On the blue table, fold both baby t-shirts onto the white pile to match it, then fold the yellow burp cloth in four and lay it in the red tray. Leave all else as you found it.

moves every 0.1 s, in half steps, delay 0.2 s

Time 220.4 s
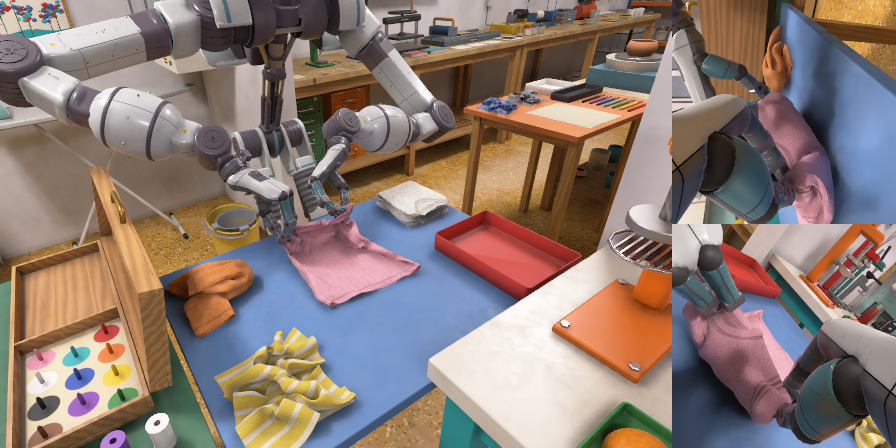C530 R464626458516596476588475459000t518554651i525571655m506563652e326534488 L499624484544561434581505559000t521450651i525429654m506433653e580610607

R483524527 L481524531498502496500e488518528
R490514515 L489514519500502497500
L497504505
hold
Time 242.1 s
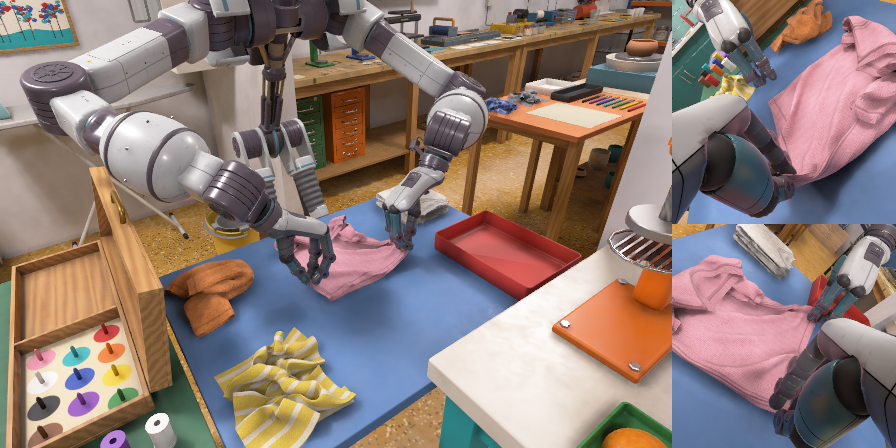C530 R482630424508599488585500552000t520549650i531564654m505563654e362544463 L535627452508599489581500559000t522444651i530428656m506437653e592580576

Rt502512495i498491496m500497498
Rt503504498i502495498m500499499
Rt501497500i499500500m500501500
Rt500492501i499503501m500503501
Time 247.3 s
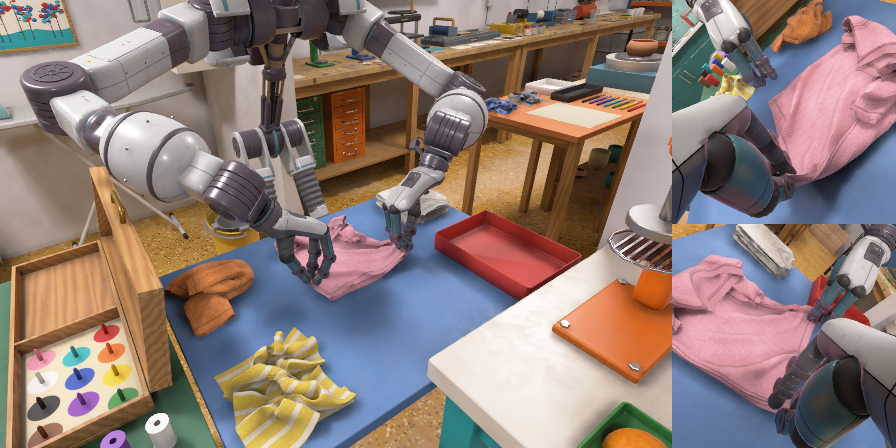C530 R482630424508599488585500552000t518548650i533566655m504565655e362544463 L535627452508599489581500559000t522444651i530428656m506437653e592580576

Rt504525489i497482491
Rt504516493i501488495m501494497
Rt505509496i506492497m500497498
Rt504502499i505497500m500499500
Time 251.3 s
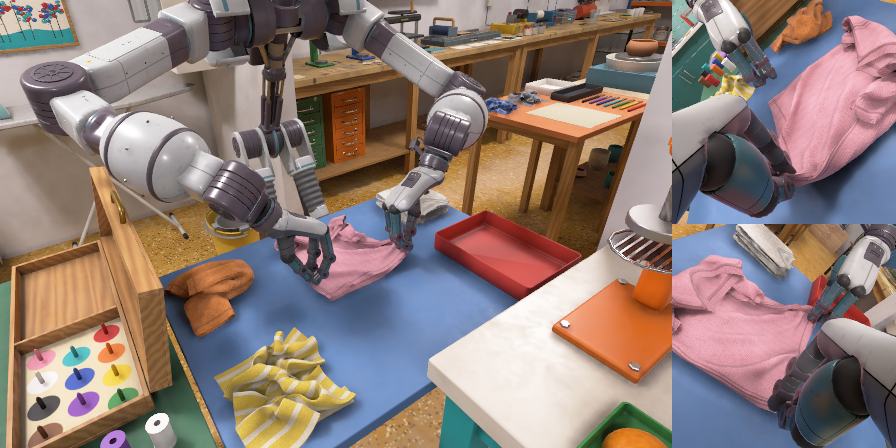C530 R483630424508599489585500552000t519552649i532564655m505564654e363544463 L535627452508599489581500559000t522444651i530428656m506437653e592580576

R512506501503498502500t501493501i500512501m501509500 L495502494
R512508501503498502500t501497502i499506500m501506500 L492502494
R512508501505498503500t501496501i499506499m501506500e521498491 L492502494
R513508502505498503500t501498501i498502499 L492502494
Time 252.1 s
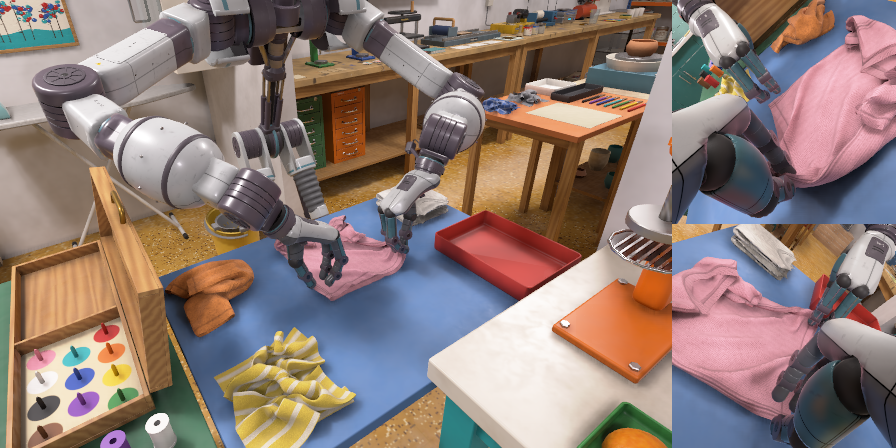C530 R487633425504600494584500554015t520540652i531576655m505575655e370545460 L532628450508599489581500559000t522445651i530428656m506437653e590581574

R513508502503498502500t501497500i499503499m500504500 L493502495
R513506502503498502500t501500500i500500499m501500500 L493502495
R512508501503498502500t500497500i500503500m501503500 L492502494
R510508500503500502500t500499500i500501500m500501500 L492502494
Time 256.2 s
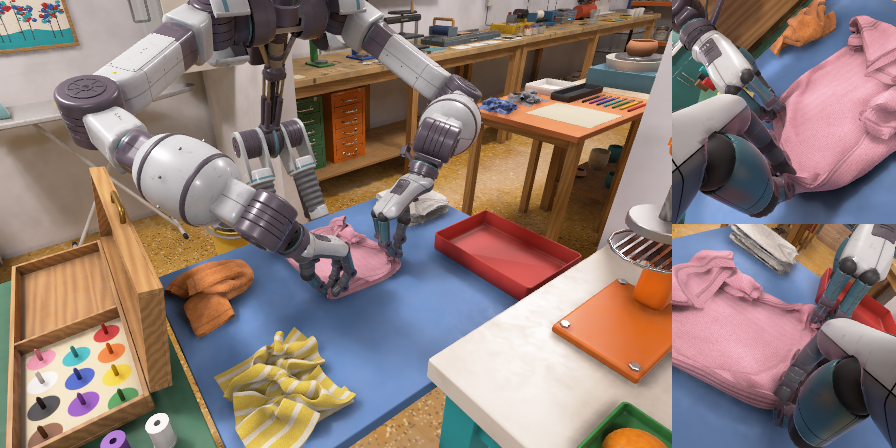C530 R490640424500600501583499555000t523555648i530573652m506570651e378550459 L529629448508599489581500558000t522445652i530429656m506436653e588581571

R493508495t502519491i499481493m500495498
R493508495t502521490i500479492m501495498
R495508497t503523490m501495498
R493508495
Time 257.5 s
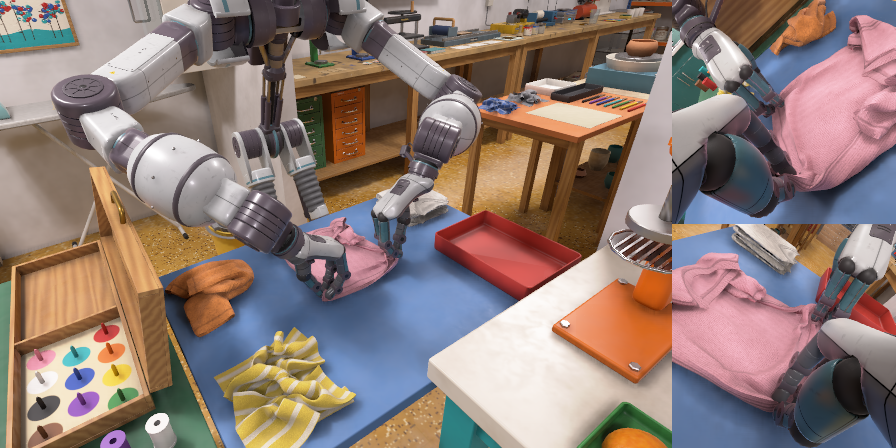C530 R488640423500600501583499555000t522554650i531571654m506566652e377550459 L529629448508599489581500558000t522445652i530429656m506436653e588581571

Ri498478490
Rt503527487i498477490m500492496
R499498502496500499500 L502496501
R498484503492498497500i493481491 L504490505498500499500
R497466505489498495500t504526488i490486493m501491496 L506482509497500498500
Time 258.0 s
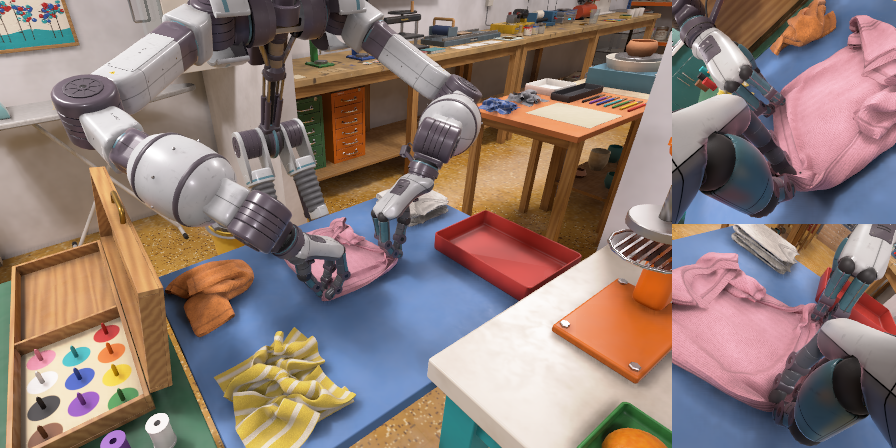C530 R488640423500600501583500555000t523555650i536567654m506566653e377550459 L529629448508599489581500558000t522445652i530429656m506436653e588581571

R495454507489500492500i491485493 L505476513497500498500
R496448509487500491500i494482491 L504470515497500498500e518486513
R493444510485500490500i496480491 L500466517495500497500e520484514
R492440514485500490500t506526487i498478490m502489495 L496460519492500494500e520486517
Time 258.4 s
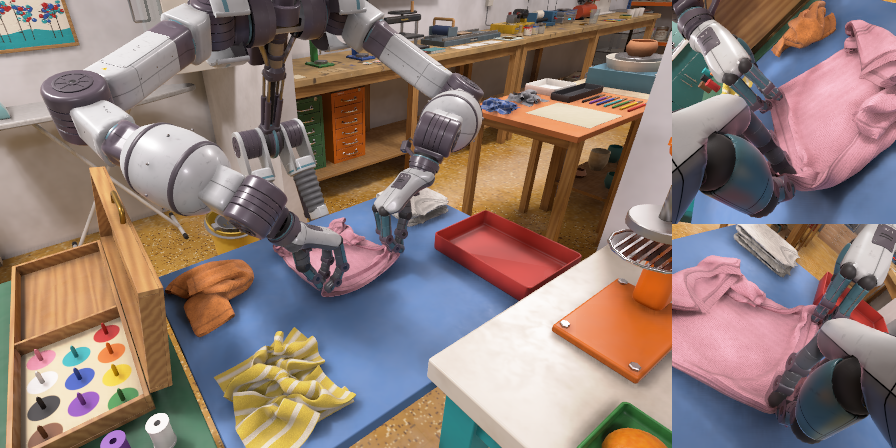C530 R488634424504600494583500556000t520557650i533566654m505567653e372547460 L530626449509599487581500558000t522445652i530429656m506436653e590580573

R491426520485502490500t508526487 L493450524489500492500e519484521
R484432530485502490500 L487446532489500492500e521486522
R480432532485502490500 L481438533487500491500e523484523
R475432536485502490500 L479434537485500490500
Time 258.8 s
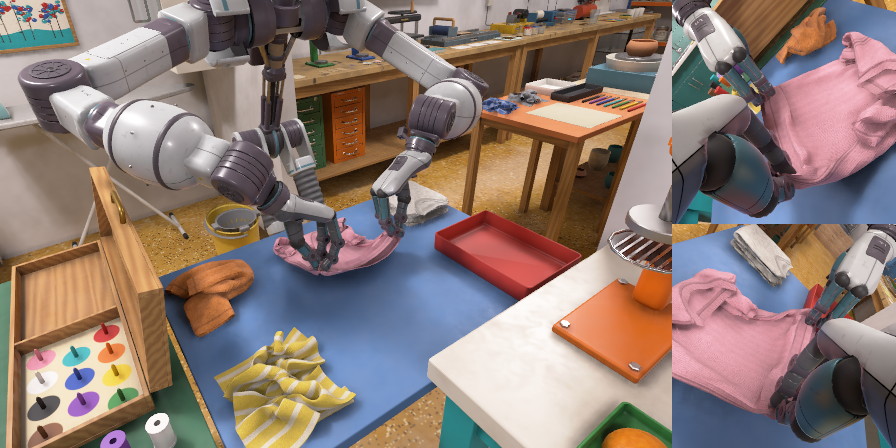C530 R487623425510598484583501556000t520557650i531566654m506568654e361541463 L530618452512598482581500558000t522445651i530429656m506436654e594577577

R473428538485502487500 L478426538485500490500
R473428542485502487500 L476426544485500490500
R473430542484502488500e440466541 L474426543485500490500
R473428542485500490500e441466542 L474428543487500491500
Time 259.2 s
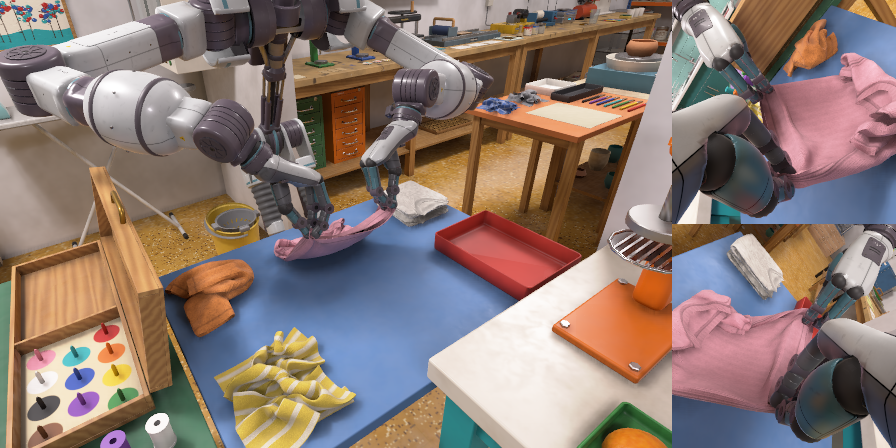C530 R482605432518594471584500554000t520557650i531566654m506568654e347535470 L526603460520594471581501558000t522445651i530429656m506436654e599573581

R473428542487500491500e446470542 L474430543489500492500
R472434544489500492500 L472432544489500492500
R472432544489500492500 L472430544489500492500
R472434544489498492500 L472432546489500492500
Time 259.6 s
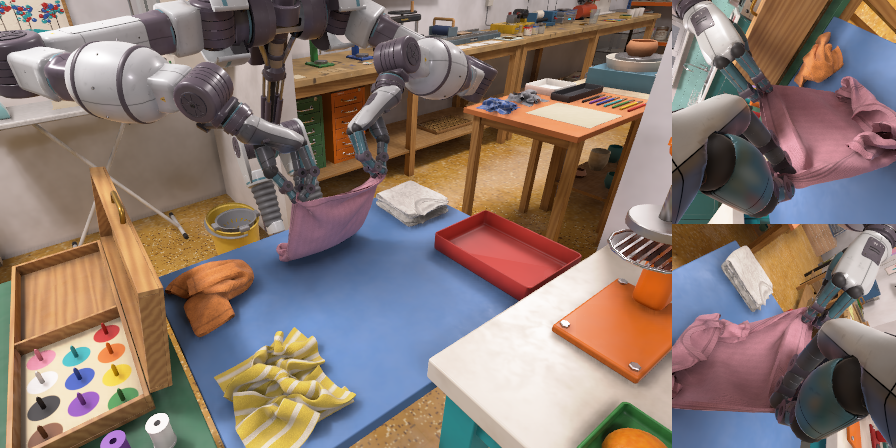C530 R477592440525589461585499553000t520557650i531566654m506568654e335528479 L521589468526589462581501558000t522445651i530429656m506436654e602569584

R472434544489498492500 L472432546489500492500
R473436542490500493500 L473432542489500492500
R475436539490500493500 L473436538490500493500
R479438534492500494500 L477436533493500493500
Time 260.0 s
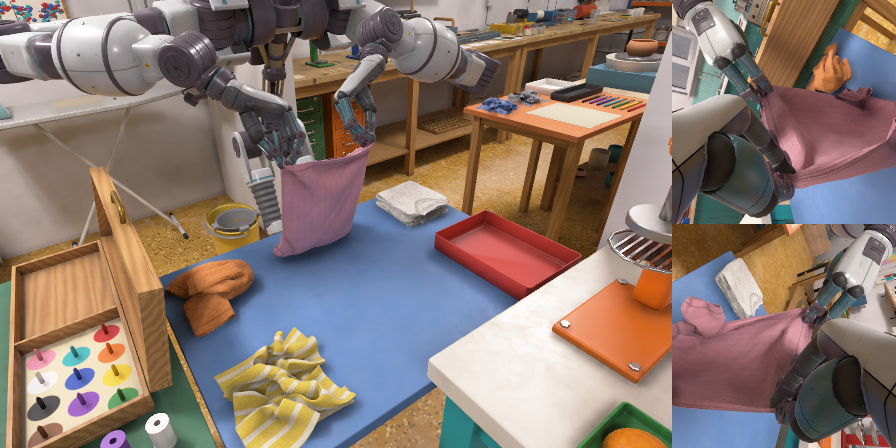C530 R471575450531582452585499553000t520556650i531566654m506568654e324523489 L515572479531583453581502558000t522445651i530429656m506436654e604565583

R481440531493500495500 L481438531495500494500
R483442527495500497500 L483440527495500497500e503458475
R484446526495500497500 L483444525497500498500
R487450522 L484448523497500498500
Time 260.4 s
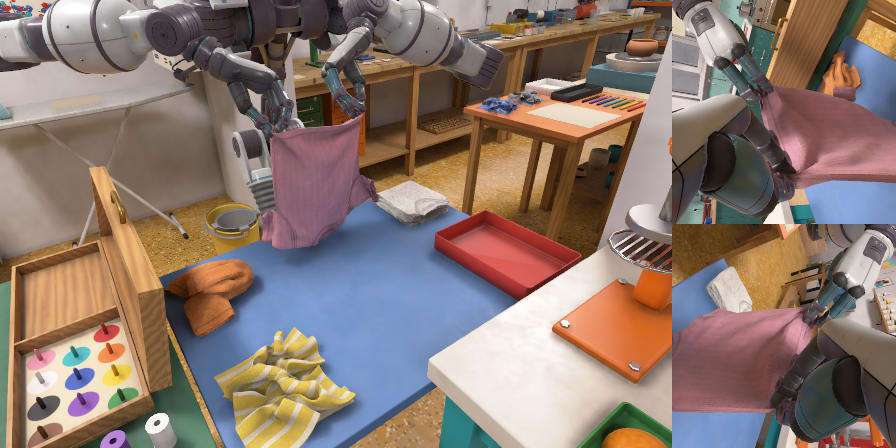C530 R466561458534578447585499553000t520556650i531566654m506568654e317519498 L510558487535578448582502558000t522445651i530429656m506436654e604558579

R488454521498498496500 L486452520497500498500
R488460516 L490460515
R491466513497500498500 L491466513498500499500
R496476509 L494476508
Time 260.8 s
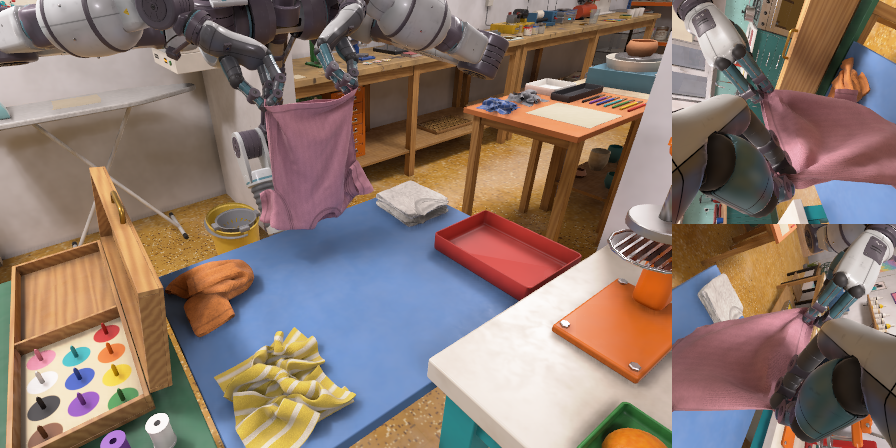C530 R463549463536575445585498553000t520557650i531565654m506568654e313518503 L506546492536575445582502558000t522445651i530429656m506436654e604550574

L498488503
L500498500501498498500
hold
hold
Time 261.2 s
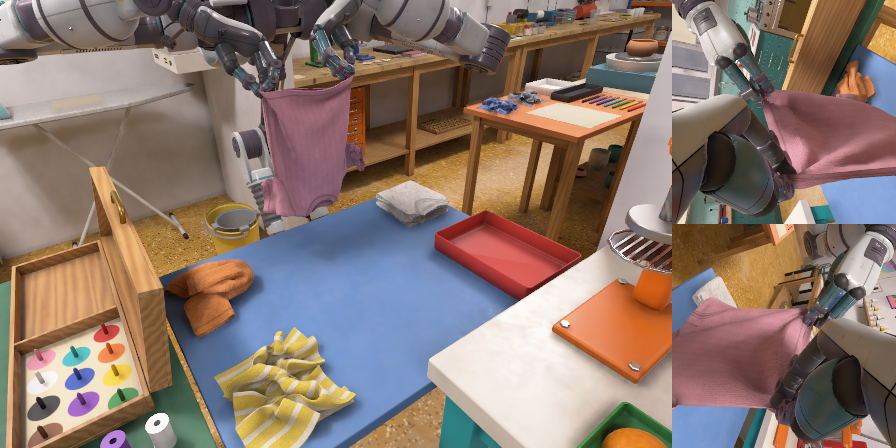C530 R461544465537574444585498553000t520557650i531565654m506568654e312517506 L505541494537575444582502557000t522445651i530429656m506436654e604547572

hold
hold
L502500501
hold
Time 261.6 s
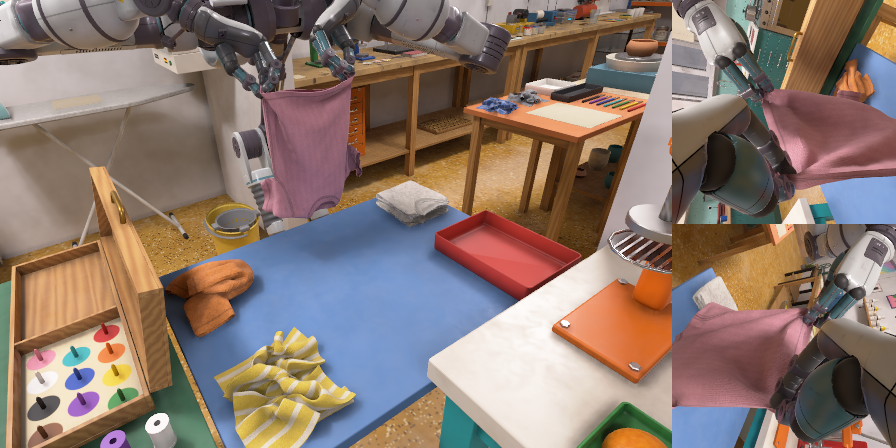C530 R461544464537574444585498553000t520557650i531565654m506568654e312517505 L505541493538575445581502558000t522445651i530429656m506436654e604546571

hold
hold
hold
hold
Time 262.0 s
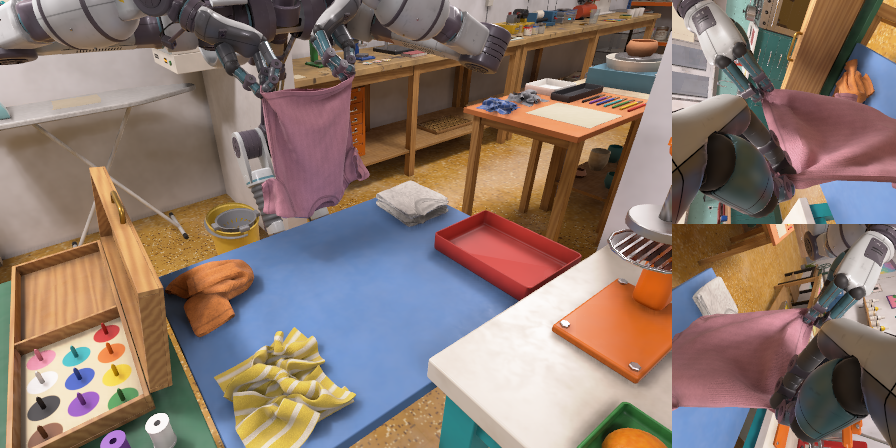C530 R462544464537574444585498553000t520557650i531565654m506568654e312517506 L505541494538575445581502558000t522445651i530429656m506436654e604546571

hold
hold
hold
hold
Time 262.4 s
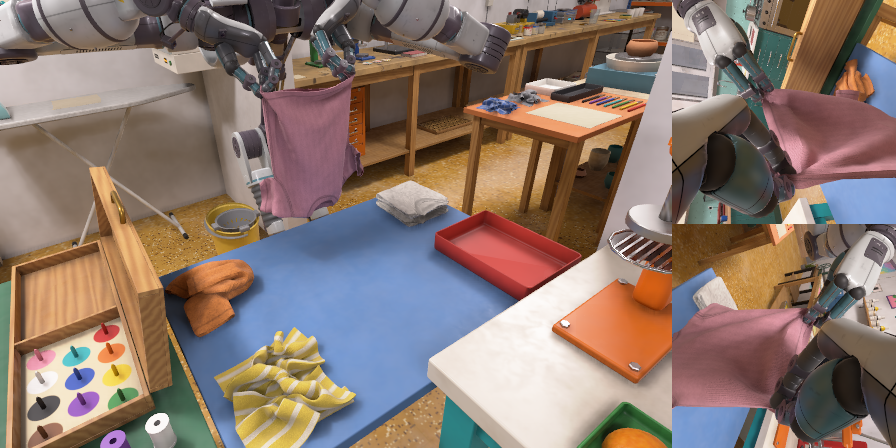C530 R461544464537574444585498553000t520557650i531565654m506568654e312517506 L505541494538575445581502558000t522445651i530429656m506436654e604546571

hold
hold
hold
hold
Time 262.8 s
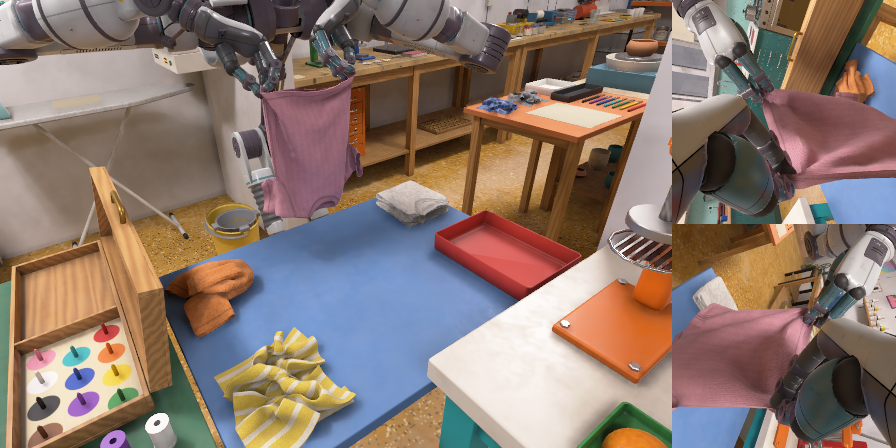C530 R461544464537574444585498553000t520557650i531565654m506568654e312517506 L505541494538575445581502558000t522445651i530429656m506436654e604546571

hold
hold
hold
hold
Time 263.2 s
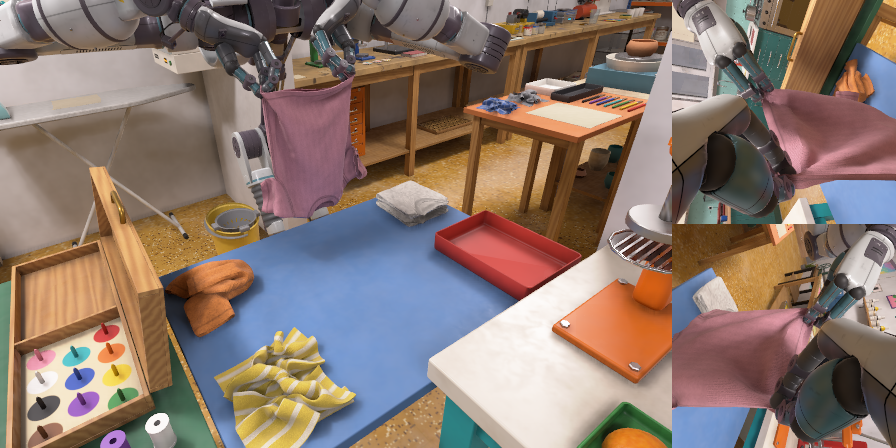C530 R461544464537574444585498553000t520557650i531565654m506568654e312517506 L505541494538575445581502558000t522445651i530429656m506436654e604546571

hold
hold
hold
hold
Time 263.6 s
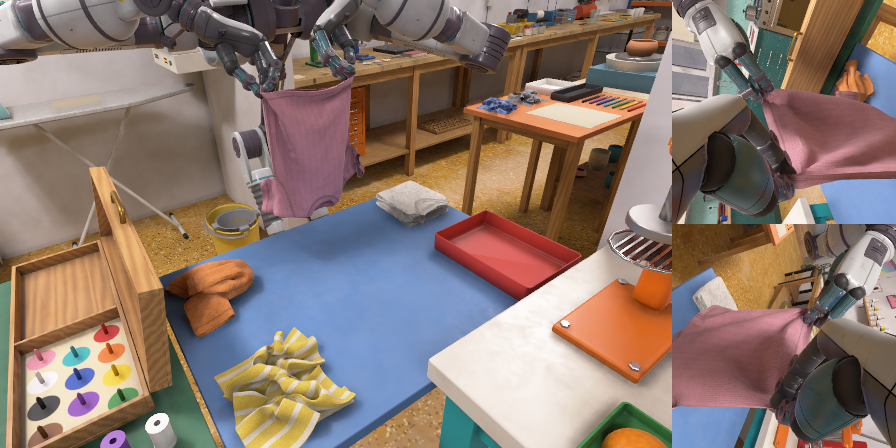C530 R461544464537574444585498553000t520557650i531565654m506568654e312517506 L505541494538575445581502558000t522445651i530429656m506436654e604546571

hold
hold
hold
hold
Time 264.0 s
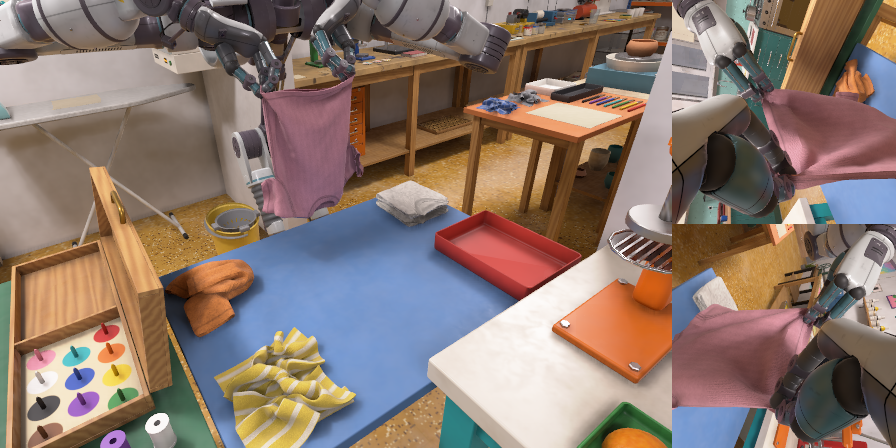C530 R461544464537574444585498553000t520557650i531565654m506568654e312517506 L505541494538575445581502558000t522445651i530429656m506436654e604546571

hold
hold
hold
hold
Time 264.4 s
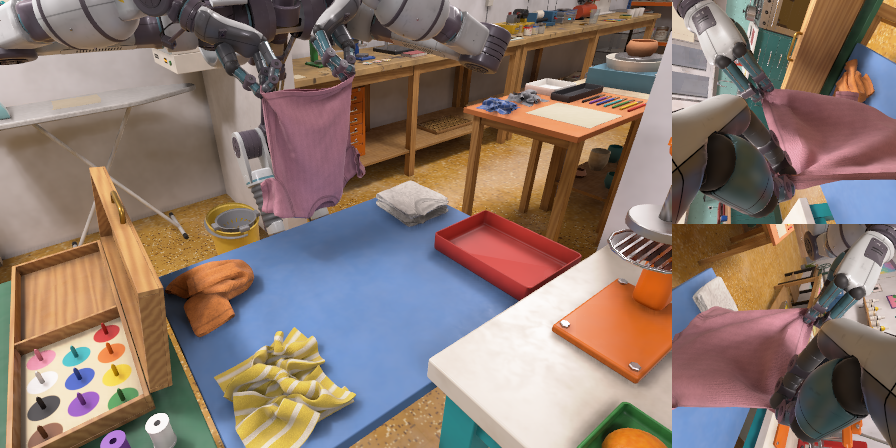C530 R461544464537574444585498553000t520557650i531565654m506568654e312517506 L505541494538575445581502558000t522445651i530429656m506436654e604546571

hold
R497514505503500502500 L497516505500502503500
R494530508507500505500 L493534510504502505500
R496540509509500504500e497508500 L496546509507500505500
R498540503509500504500 L498546503507500505500
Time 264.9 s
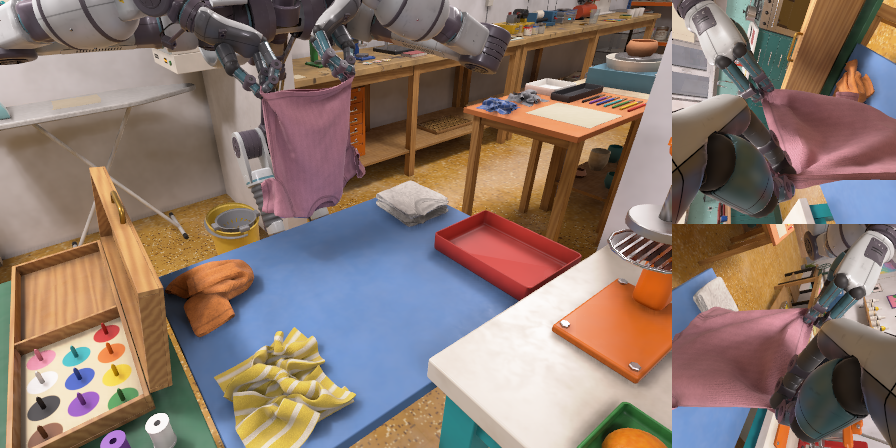C530 R461545465537575445585498553000t520557650i531565654m506568654e312517506 L505542494537575445582502558000t522445651i530429656m506436654e604547572

R502544494507500505500 L502550497507500505500
R508550486505500503500 L508550489505500503500
R515552479503500502500 L515552479505500503500
R520552472503500502500 L520552472
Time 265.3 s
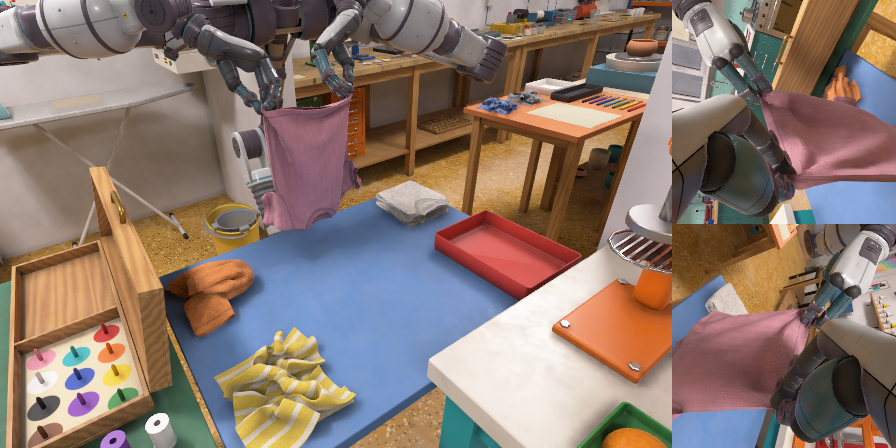C530 R461554466534579449585498553000t520557650i531565654m506568654e313518505 L504553495534579448582502558000t522445651i530429656m506436654e604554575

R523550467505500503500 L523552467505500503500
R524548466505502503500 L521550466504500505500
R524548463506502502500 L525550461504500505500
R523548460506502502500 L528550461505502503500
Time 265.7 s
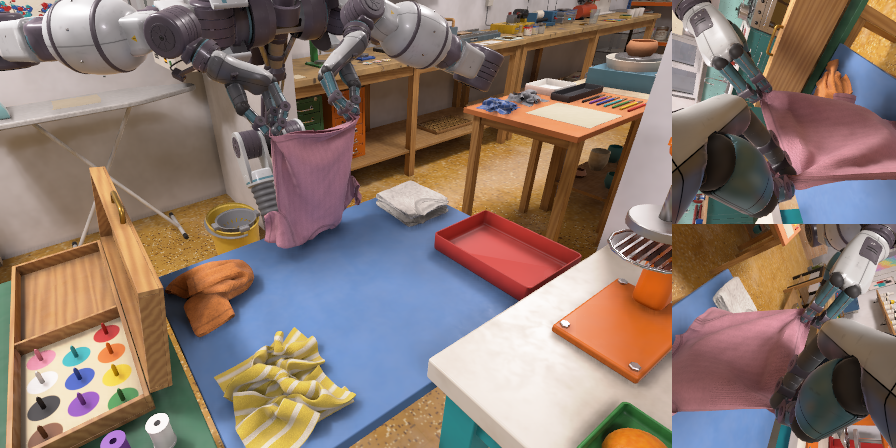C530 R464566460532581452585498553000t520557650i531565654m506568654e317520498 L508564490533581451581502558000t522445651i530429656m506436653e604561581

R527548458507502505500 L529548459507502505500
R531546453507502505500 L531548456507500505500e499510512
R532546451505500503500 L533550453507500505500
R533546450505500503500 L533548450505500503500
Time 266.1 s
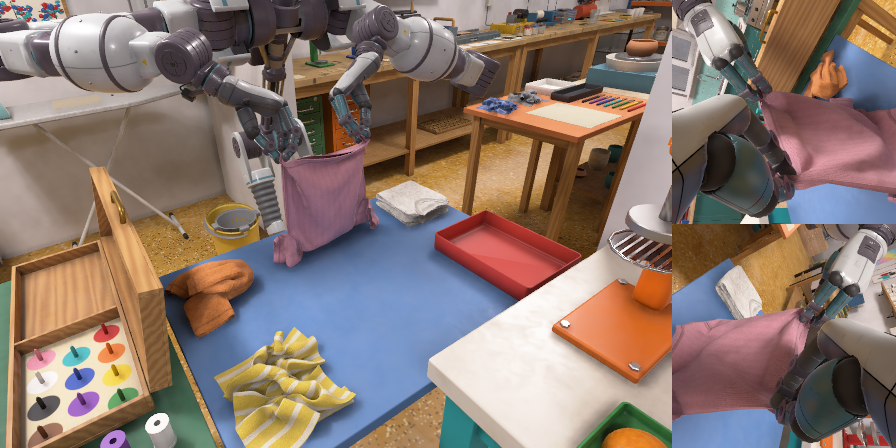C530 R469575453530584455585497552000t520557650i531565654m506568654e324523490 L513573482530584454582502558000t522445651i530429656m506436653e604566584

R534548448506502502500e547518457 L533550450504500505500
R534548448508502503500e546516459 L533548450504500505500
R534546448507502505500e548516460 L536548449507500505500
R534548448505502503500 L533548450507500505500
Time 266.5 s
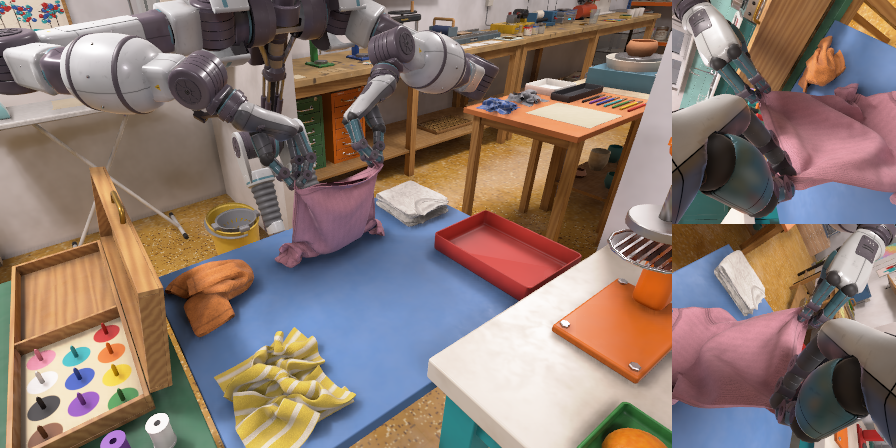C530 R477587442527587460586497551000t520557650i531565654m506568654e334528480 L520585471527587459581502558000t522445651i530429656m506436653e603569585

R534548448505502503500 L533550450507500505500
R532550451507502505500 L532550451507500505500
R532546451507502505500 L533548453507500505500
R532548451508502503500 L533548453504500505500
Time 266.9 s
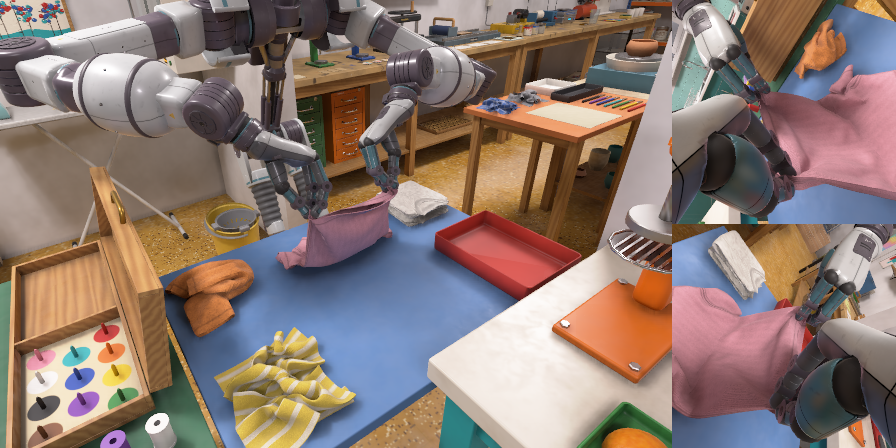C530 R484598431524590464586497550000t520557650i531565654m506568654e345532472 L528596460524590464581502558000t522445651i530429656m506436653e600571583

R532548451505502503500e551520473 L531548453505500503500
R531546453505502503500e553518474 L530548455507500505500
R531544453507502505500e554520475 L531546456507500505500
R530544455507502505500e555524478 L531546456507500505500
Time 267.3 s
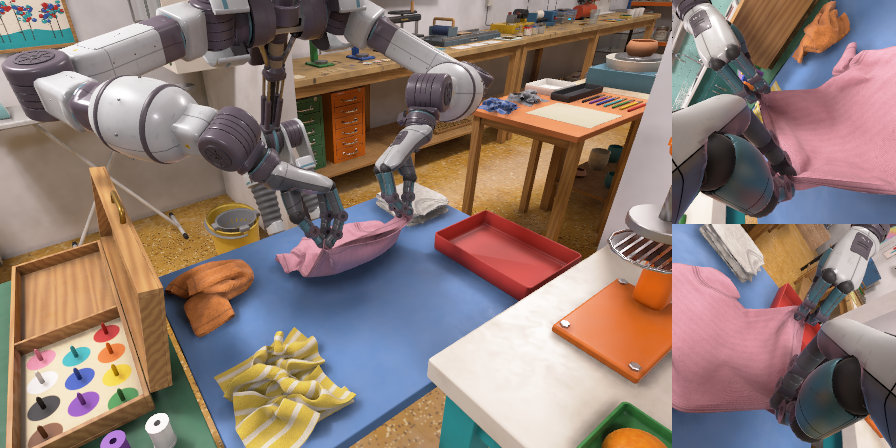C530 R491608421521593469587497549000t520557650i531565654m506568654e356538465 L535606450521592468581502558000t522445651i530429656m506436653e597573579

R530544455505502503500e555524480 L531546456507500505500
R530542455505502503500e556522483 L528542456505500503500
R527540458505502503500e556524483 L526542460505500503500
R528538461505502503500e558526484 L525540461505500503500
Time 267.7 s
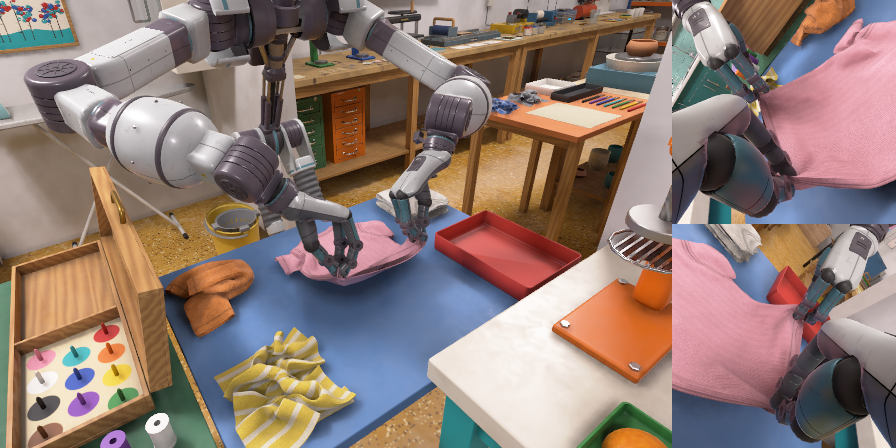C530 R497618411518595473588497548000t520557650i531565654m506568654e368543460 L541616440517595473581502558000t522445651i530429656m506437653e593575572

R526536460505504503500e556522486 L527536462505500503500
R527532462505504503500e555514488 L525530461505500503500
R524534463505504503500 L524532466505500503500
R524530466505504503500 L524530466505498503500
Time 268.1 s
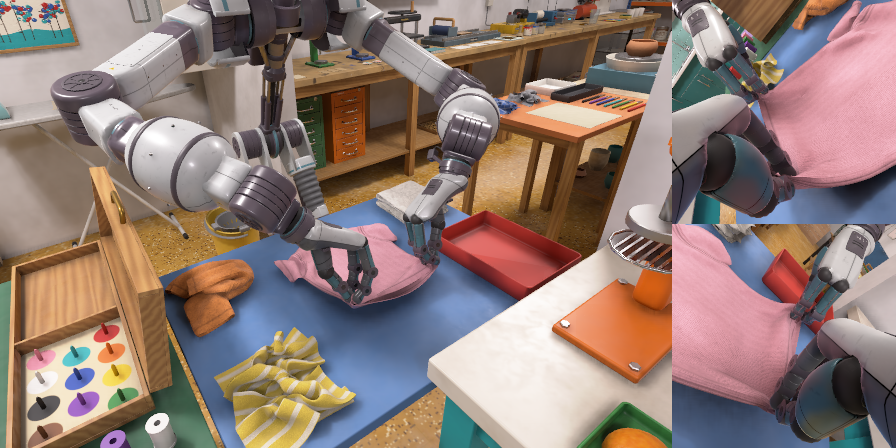C530 R503627403515596478588497547000t520557650i531565654m506568654e381548457 L547625432514596477581502558000t522445651i530429656m506437653e588576566

R520526468505504503500 L521526466503498502500
R520522472503502502500 L518524471503500502500
R512514484502502501500 L510514485
R505504493 L503504495
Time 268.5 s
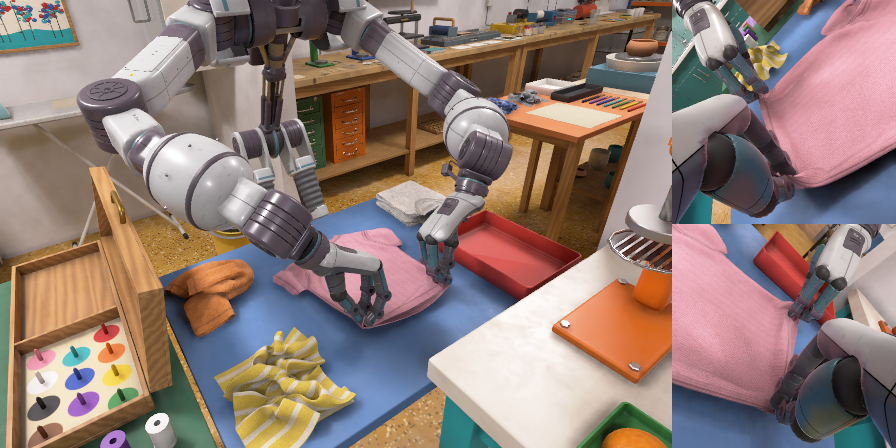C530 R507633396512597481589497545000t520557650i531565654m506568654e393552455 L551631425512597481581502559000t522445651i530429656m506437653e582576558

hold
hold
hold
hold
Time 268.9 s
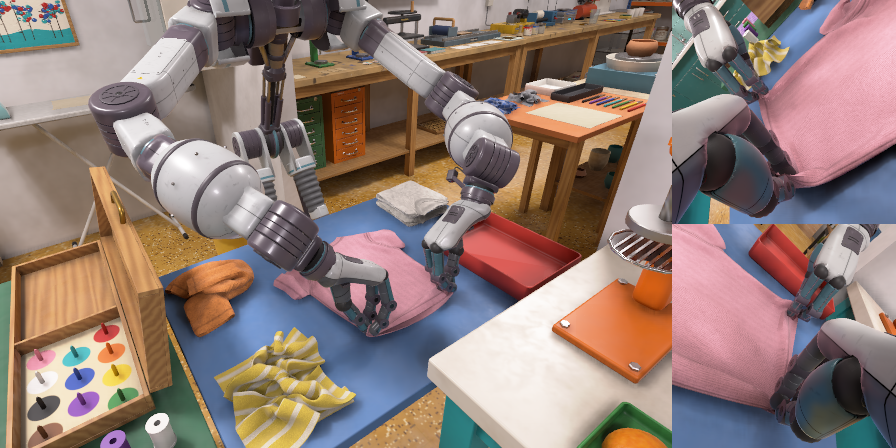C530 R509635393511598483590497544000t520557650i531565654m506568654e397553455 L553633422511598482581502558000t522445651i530429656m506437653e580576556

hold
hold
hold
R498504499503498502500
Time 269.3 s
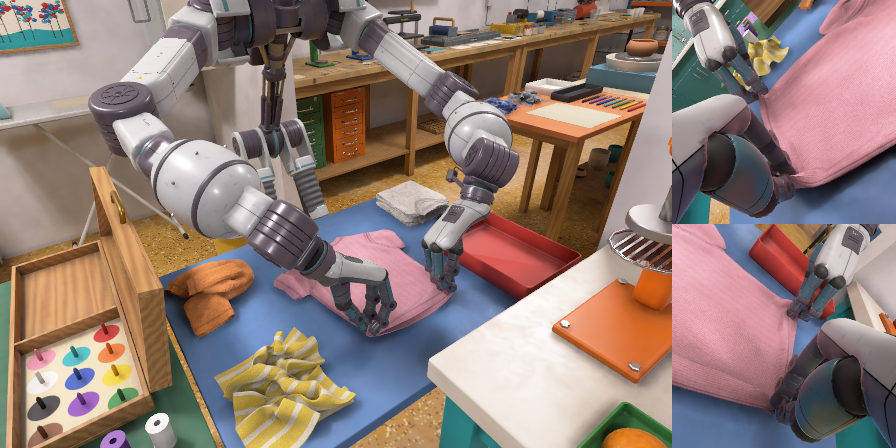C530 R509635393511598483590497544000t520557650i531565654m506568654e396553455 L553633422511598482581502558000t522445651i530429656m506437653e580576556

R498508496508496506500
R499512494511496508500
R499512494513496509500
R499512494513496509500
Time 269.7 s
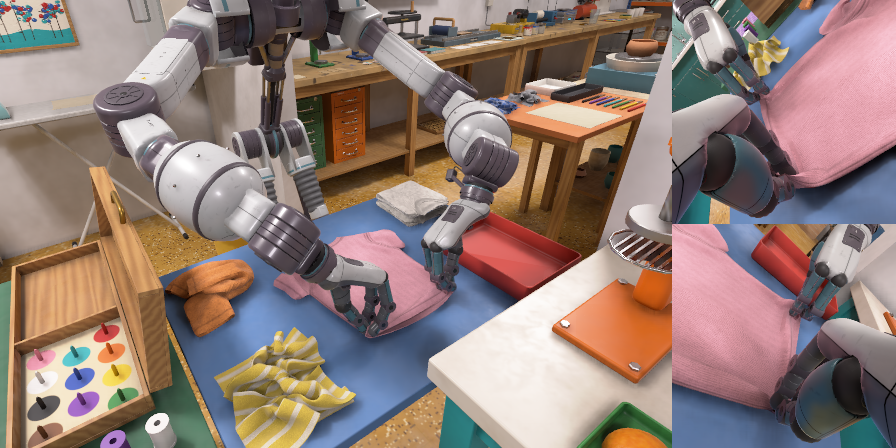C530 R509636393509599487589498545000t520557650i531565654m506568654e399553455 L553633422511598482581502558000t522445651i530429656m506437653e580576556

R497508493511498508500
hold
hold
R499500502499500502500
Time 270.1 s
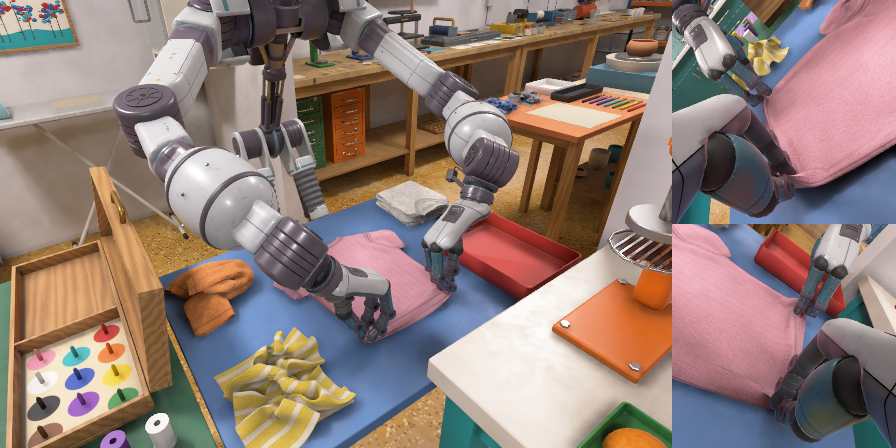C530 R508638392504600496588499547000t520557650i531565654m506568654e408554454 L553633422511598482581502558000t522445651i530429656m506437653e580576556

hold
R500502500t506526487m500488494
Rt505518492i498486494m500491496
R498502499t503502499i499496498m500497498
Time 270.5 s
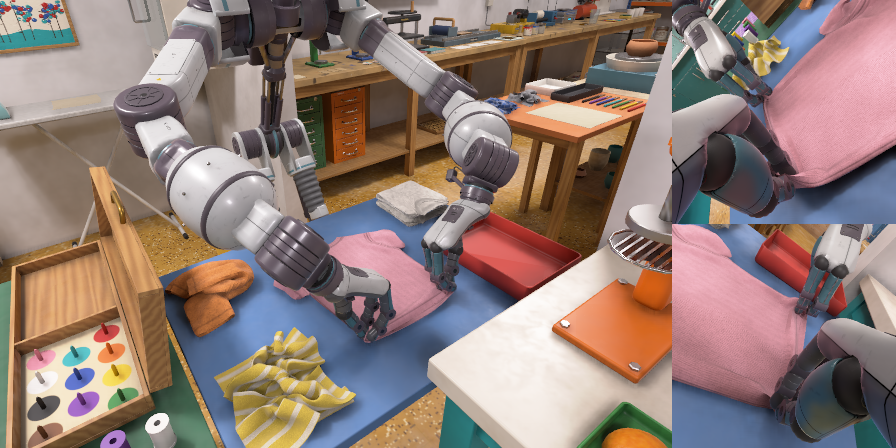C530 R508638392503600495588500547000t520557650i531565654m506568654e408554454 L553633422511598482581502558000t522445651i530429656m506437653e580576556

R497500498t502488503i500506501m500504500
Rt502490503i500503501m500501500
R498500499t502486503i500506501m500504500
R498500499t501494501i500503500m500502500
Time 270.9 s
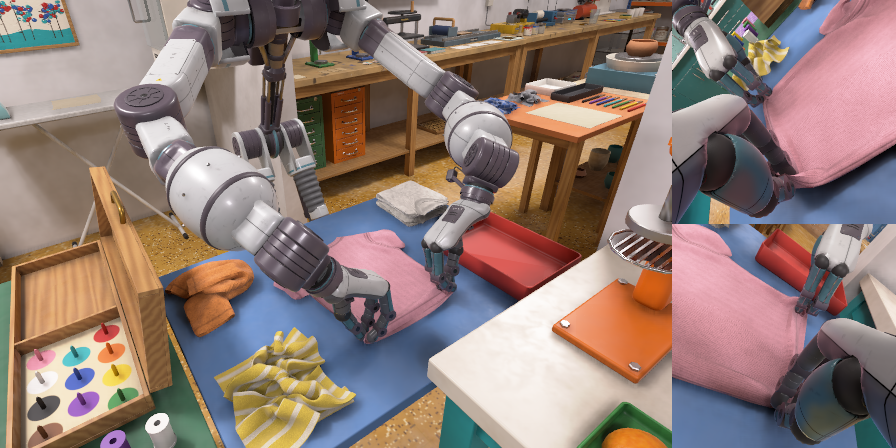C530 R508639392503600495588500547000t520552652i530568654m506570654e409554454 L553633422511598482581502558000t522445651i530429656m506437653e580576556

R498500499t500494500i500505500m500505500
R498500499t499500500i500501500m500501500
R497502498t500497500i500504500m500503500
Rt500499500i500502500m500501500
